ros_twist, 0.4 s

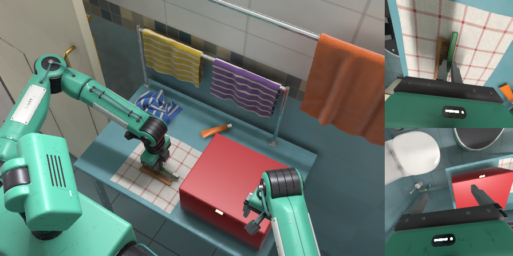R 361 -407 307, 0 0 -100, 0 100 0, 110. L 475 35 32, 0 0 -100, 100 2 0, 11. Base. Camera -87 -480 1328, 48 31 -82, 53 -85 -1

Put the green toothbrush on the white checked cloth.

right_twist: {linear: {x: 0.000, y: 0.000, z: 0.000}, angular: {x: 0.00, y: 0.00, z: 0.00}}
right_gripper: {position: 0.110}
left_twist: {linear: {x: -0.005, y: 0.000, z: -0.014}, angular: {x: 0.00, y: 0.00, z: 0.00}}
left_gripper: {position: 0.008}
cmd_vel: {linear: {x: 0.000, y: 0.000}, angular: {z: 0.000}}
